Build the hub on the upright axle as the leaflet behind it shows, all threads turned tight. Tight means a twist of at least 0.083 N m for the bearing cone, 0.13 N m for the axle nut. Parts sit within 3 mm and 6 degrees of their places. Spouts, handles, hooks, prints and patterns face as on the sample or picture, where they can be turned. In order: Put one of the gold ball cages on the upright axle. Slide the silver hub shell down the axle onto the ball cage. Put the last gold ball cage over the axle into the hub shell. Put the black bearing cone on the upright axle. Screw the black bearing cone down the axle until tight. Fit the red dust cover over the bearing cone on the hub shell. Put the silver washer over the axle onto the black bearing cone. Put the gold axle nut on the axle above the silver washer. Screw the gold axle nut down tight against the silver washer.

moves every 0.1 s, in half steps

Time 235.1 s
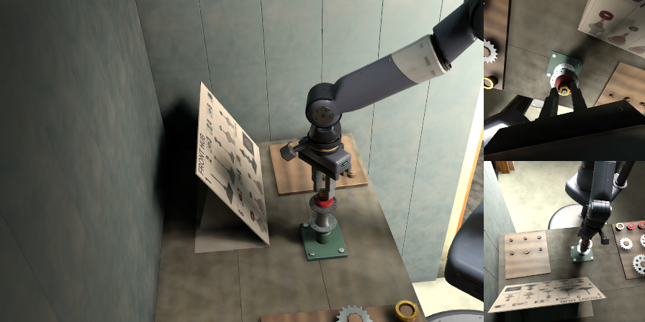C539 R534696457501600500431500573025e601588444

R502498501500394500500
R502500501500394500500
R502500501500394500500
R502498501500392500500
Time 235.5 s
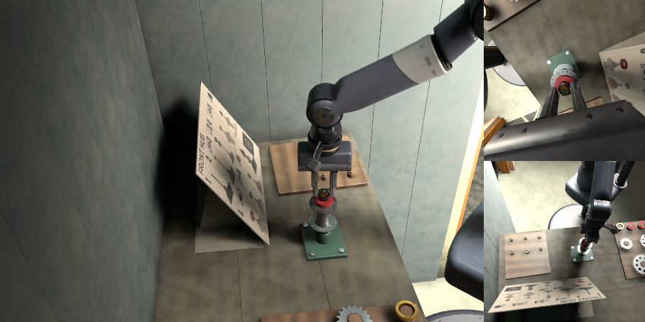C539 R534696457500600501400500501025e602588443

R502498501501392498500
R504498501501396498500
R502500501500396500500
R502498501500394500500
